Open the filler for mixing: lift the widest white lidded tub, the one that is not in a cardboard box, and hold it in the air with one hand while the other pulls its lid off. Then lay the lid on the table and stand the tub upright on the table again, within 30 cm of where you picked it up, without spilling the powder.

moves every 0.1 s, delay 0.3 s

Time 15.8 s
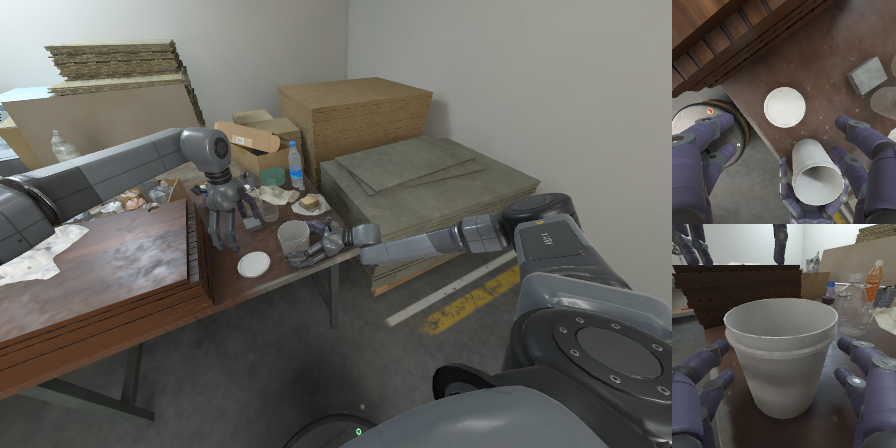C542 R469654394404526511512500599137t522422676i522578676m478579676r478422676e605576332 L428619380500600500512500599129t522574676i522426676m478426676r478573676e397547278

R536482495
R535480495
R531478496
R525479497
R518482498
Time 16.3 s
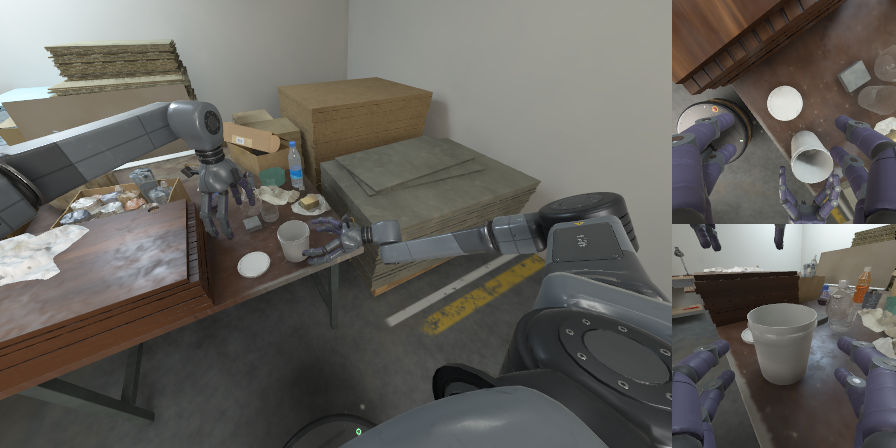C542 R487647392404526512512500599137t522422676i522578676m478579677r478422676e617569322 L428609380500600500512500599129t522574676i522426676m478426676r478573676e397544278

R509489498 L500500500
hold
hold
hold
hold
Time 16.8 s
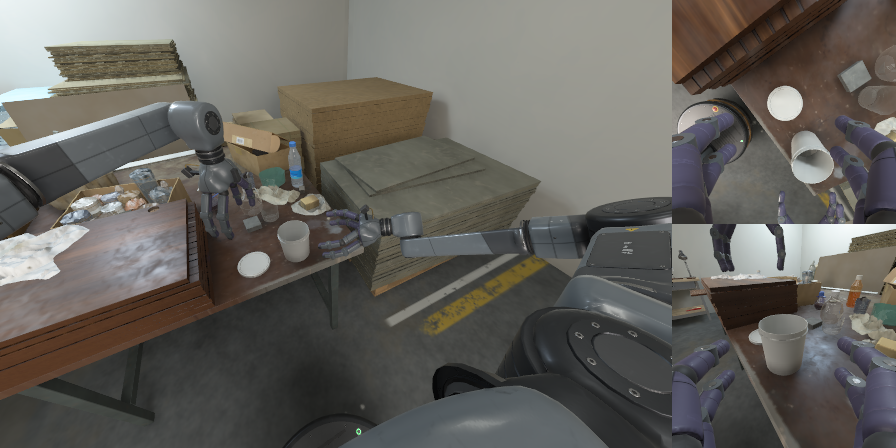C542 R497638391404526512512500599137t522422676i522578676m478579677r478422676e623566315 L428610380500600500512500599129t522574676i522426676m478426676r478573676e397544278

hold
hold
hold
hold
hold
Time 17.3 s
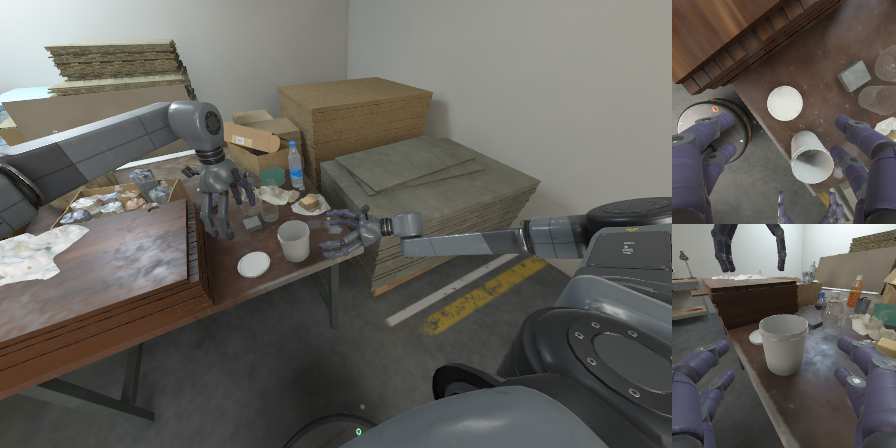C542 R497638391404526511512500599137t522422676i522578676m478579677r478422676e623566315 L428610380500600500512500599129t522574676i522426676m478426676r478573676e397544278

hold
hold
hold
hold
hold
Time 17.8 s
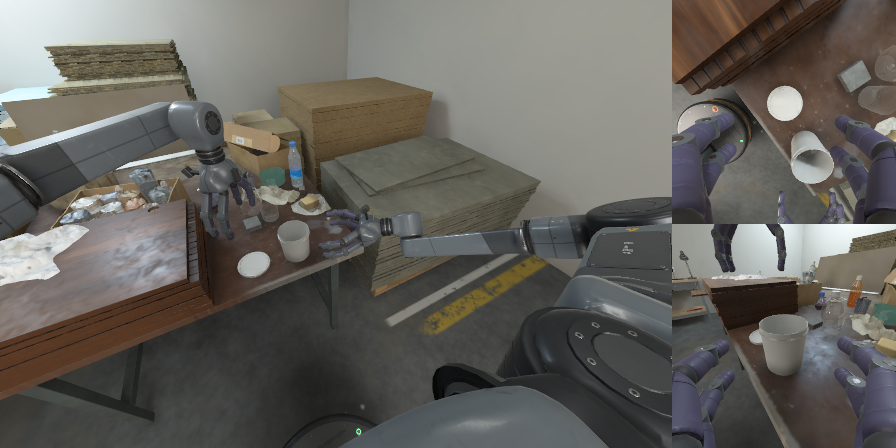C542 R497638391404526511512500599137t522422676i522578676m478579677r478422676e623566315 L428610380500600500512500599129t522574676i522426676m478426676r478573676e397544278

done
